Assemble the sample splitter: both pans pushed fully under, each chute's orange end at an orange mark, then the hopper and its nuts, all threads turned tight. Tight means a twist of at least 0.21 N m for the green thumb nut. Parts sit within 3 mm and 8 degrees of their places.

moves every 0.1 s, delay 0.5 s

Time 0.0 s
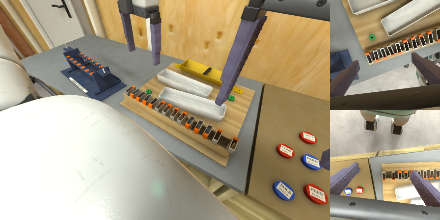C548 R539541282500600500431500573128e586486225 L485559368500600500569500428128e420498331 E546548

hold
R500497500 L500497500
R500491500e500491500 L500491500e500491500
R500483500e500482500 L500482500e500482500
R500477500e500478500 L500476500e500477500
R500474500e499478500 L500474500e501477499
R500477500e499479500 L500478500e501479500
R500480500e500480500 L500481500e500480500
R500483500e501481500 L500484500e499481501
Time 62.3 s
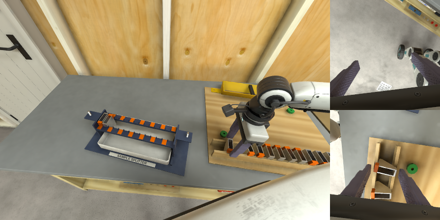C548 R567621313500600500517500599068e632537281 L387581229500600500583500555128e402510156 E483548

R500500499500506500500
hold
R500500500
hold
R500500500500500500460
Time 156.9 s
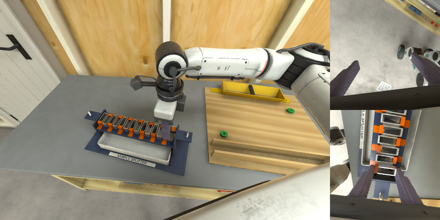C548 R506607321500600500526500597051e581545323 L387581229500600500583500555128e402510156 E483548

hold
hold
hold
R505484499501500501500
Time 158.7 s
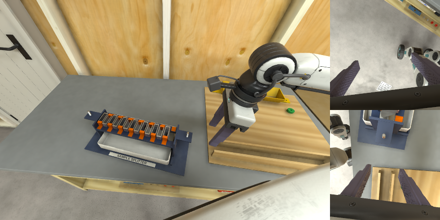C548 R550602314484599503523501597068e632539281 L387581229500600500583500555128e402510156 E483548

R553504493501499504500
R553504493501499504500
R553504493501499504500
R553503492501499504500e495504476
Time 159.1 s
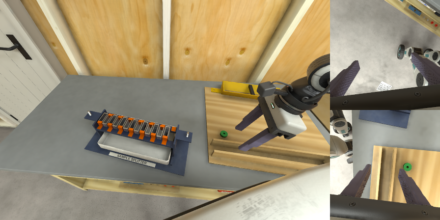C548 R576604310476597504522501598068e640533249 L387581229500600500583500555128e402510156 E483548

R553503492501498504500
R552504493501498505500
R552504493501499504500
R553503493501499504500e501506503
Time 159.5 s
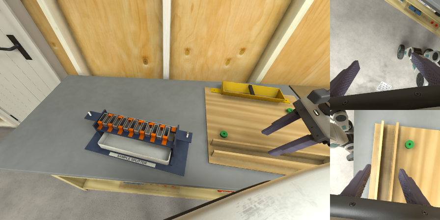C548 R597605307469595505521501598068e637530231 L387581229500600500583500555128e402510156 E483548

R553503492501499504500e503508509
R552504493501499504500e504508514
R552505493501499504500e505507520
R549509494501499504500e505508525
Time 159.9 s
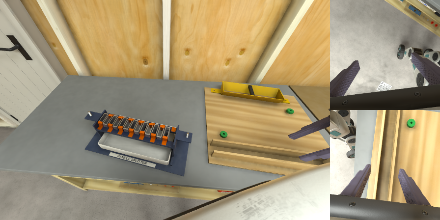C548 R623607303461592507519501598068e636533226 L387582229500600500583500555128e402510156 E483548

R543514495501499503500e505507529
R529522497e503509525 Le499502500
R515526499
R505518500
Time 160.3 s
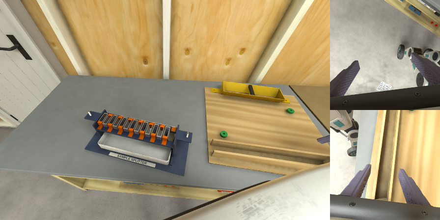C548 R643608300455589508517500598068e638536232 L387581229500600500583500555128e402510156 E483548

hold
hold
R501500500500500500500
hold
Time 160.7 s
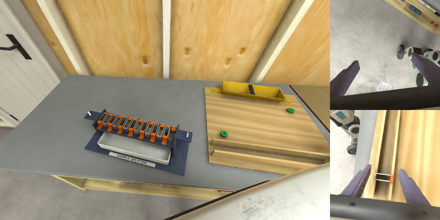C548 R659617298450586508516500599068e639540242 L387581229500600500583500555128e402510155 E483548

hold
R500500500500500500460
R500500500500500500460
R500500500500500500460
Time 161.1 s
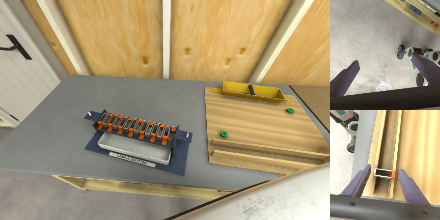C548 R659618298451587508516500599068e640540243 L387581229500600500583500555128e402510156 E483548

hold
R500500500500500500460
R500500500500500500490
R500497500500500500490
R499483500500500500490
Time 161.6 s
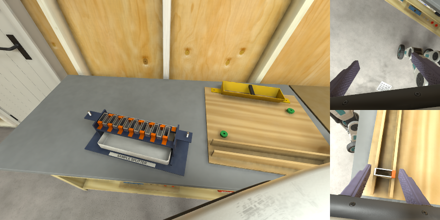C548 R660619298451587508516500599055e639540243 L387581229500600500583500555128e402510156 E483548

R497467500
R485462503
R471465507
R459476509500501501500e496496476
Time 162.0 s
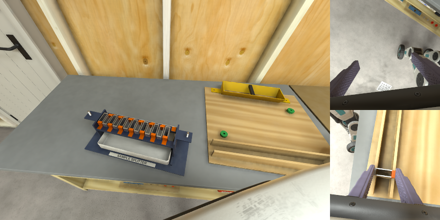C548 R660617298451587508516500599051e639540243 L387581229500600500583500555128e402510156 E483548

R451486511
R448491512500501501500
R448493512500501501500
R448494512
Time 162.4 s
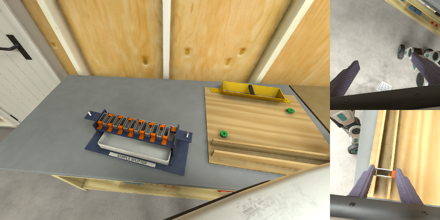C548 R653603299452587508516500599051e639535236 L387581229500600500583500555128e402510156 E483548

R448494512500501501500e499500496
R447494513e500501499
R447494513500501501500e501500503
R448493513500501502500e502501509 Le501498500
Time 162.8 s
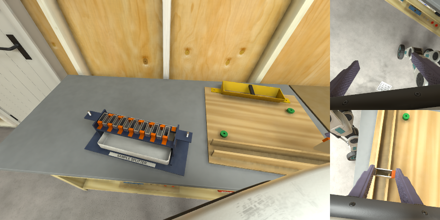C548 R631598304452587509518500598051e637533228 L387581229500600500583500555128e402510156 E483548

R448493513500501502500e503500514
R448494513501501501500e504501516
R448494512 Le500499499
R449493512500501501500e504499525
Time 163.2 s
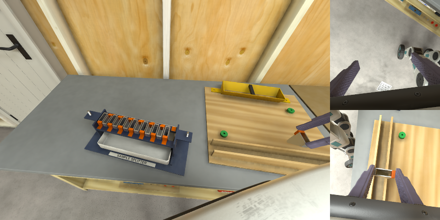C548 R608595310452587509519500598051e637532228 L387580229500600500583500555128e402510156 E483548

R449494511e503498531
R448493511500501500500e502500536
R448493510e500504540
R448493509501501501500
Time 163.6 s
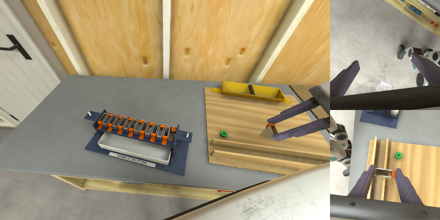C548 R583593316452587510521500598051e639534236 L387581229500600500583500555128e402509156 E483548

R447493508500502501500
R448493507
R448494506
R448494503501501501500
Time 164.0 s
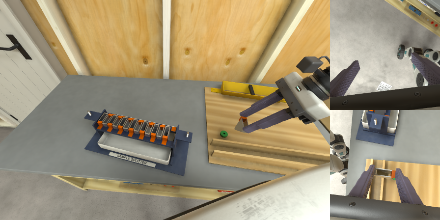C548 R563590320452587511522500598051e639534253 L387581229500600500583500555128e402510156 E483548

R447493499
R448494494500502501500e469502550
R450498491
R460508491
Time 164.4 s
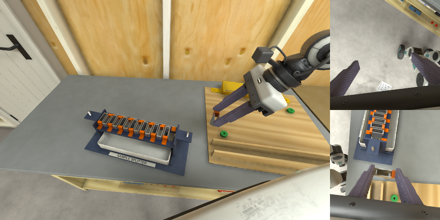C548 R539587324452587511523500597051e634537276 L387581229500600500583500555128e402510156 E483548

R473516492
R487512496
R496504499
hold
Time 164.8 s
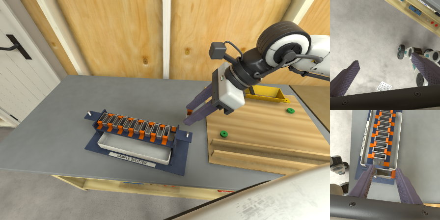C548 R516585322452587513525500597051e621539298 L387581229500600500583500555128e402510156 E483548

hold
R501512500
R502524500
R501531500
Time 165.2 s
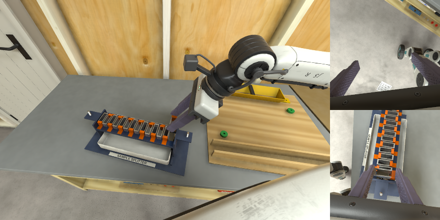C548 R509590320451587513525500597051e616541304 L387581229500600500583500555128e402510156 E483548

R500532500501500500500
R500527500
R500519500500500500511
R500509500
hold
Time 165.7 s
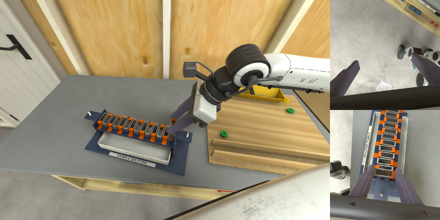C548 R509597320451587512525500597051e616544303 L387581229500600500583500555128e402510156 E483548

R500501500
hold
hold
hold
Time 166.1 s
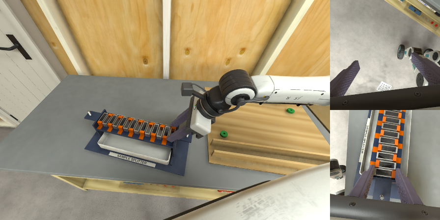C548 R509607320451586513525500597051e616548302 L387581229500600500583500555128e402510156 E483548

hold
R504484503500502500500
R510470507499504499480
R522476514497507498500e511485490
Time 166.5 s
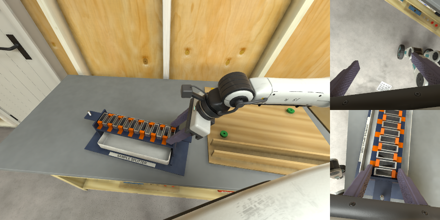C548 R509608320451587513525500597062e616548302 L387581229500600500583500555128e402510156 E483548

R532489522496511497500e514488485
R536498525495513497500e515493483
R536502525496513497500e513495484
R536504525496513496500e510496487
R536505525496513496500
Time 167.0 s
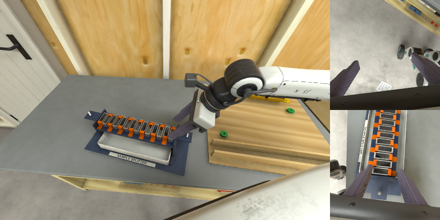C548 R516599324454588514533502594056e619544300 L387581229500600500583500555128e402510156 E483548

R536505525497513497500
R536505524498513497500
R536504524498514497500
R536504525498514497500
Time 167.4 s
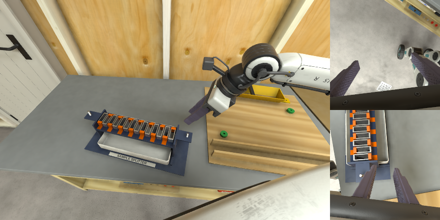C548 R532599335462591517552506585042e625541293 L387581229500600500583500555128e402510156 E483548

R536505525498513497500
R536505525498513497500
R536504525498514498500
R536504525499514498500
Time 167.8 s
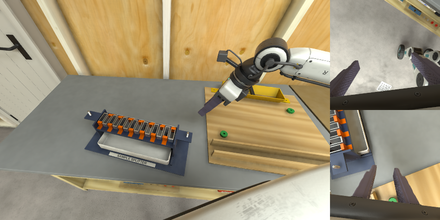C548 R546601345468593520566507575042e629540288 L387581229500600500583500555128e402510156 E483548

R536504525499514497500
R536504525499514497500
R535504525500514498500
R536504525501514498500
